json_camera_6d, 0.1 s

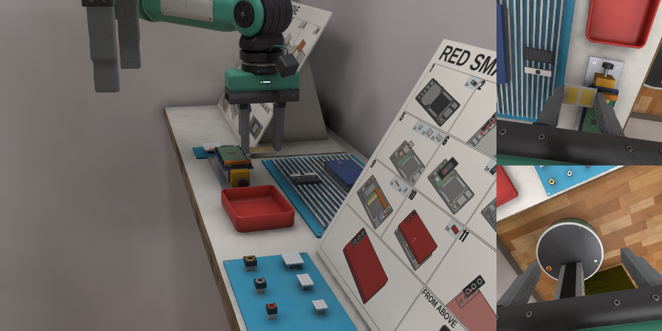R -125 -96 576, 0 94 33, 2 33 -94, 110. L 21 -35 968, 0 94 33, -98 7 -20, 42. Camera 356, 0 -94 -33
{"right": {"position": [-0.125, -0.096, 0.576], "rotation": [1.000, -0.004, 0.018, 0.018, 0.327, -0.945], "gripper": 0.110}, "left": {"position": [0.021, -0.035, 0.968], "rotation": [0.209, 0.326, -0.922, -0.978, 0.069, -0.197], "gripper": 0.042}}

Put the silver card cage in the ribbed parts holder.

{"right": {"position": [-0.125, -0.096, 0.576], "rotation": [1.000, -0.003, 0.018, 0.018, 0.328, -0.945], "gripper": 0.110}, "left": {"position": [0.067, -0.023, 0.942], "rotation": [0.209, 0.326, -0.922, -0.978, 0.073, -0.196], "gripper": 0.033}}
